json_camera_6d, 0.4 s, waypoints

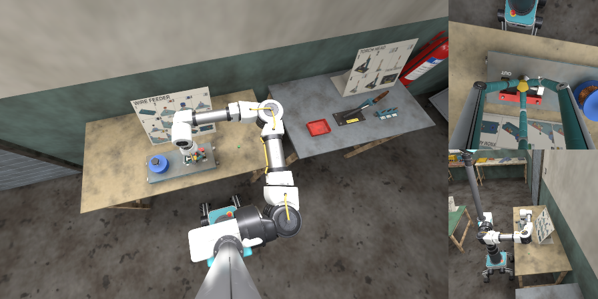R -168 49 919, 0 36 93, -99 -11 5, 20, tips 0 -16 198, 13 8 199, -15 9 199. Base. Camera 975, 0 -36 -93
{"arm": {"position": [-0.168, 0.049, 0.919], "rotation": [-0.123, 0.926, -0.357, -0.992, -0.114, 0.046], "gripper": 0.020, "thumb": [0.000, -0.016, 0.198], "index": [0.013, 0.008, 0.199], "middle": [-0.015, 0.009, 0.199]}, "base": [0.000, 0.000, 0.000]}

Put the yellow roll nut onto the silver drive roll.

{"arm": {"position": [-0.169, 0.051, 0.926], "rotation": [-0.119, 0.926, -0.358, -0.993, -0.110, 0.045], "gripper": 0.005, "thumb": [0.000, 0.002, 0.192], "index": [-0.009, -0.006, 0.189], "middle": [0.007, -0.007, 0.189]}, "base": [0.000, 0.000, 0.000]}
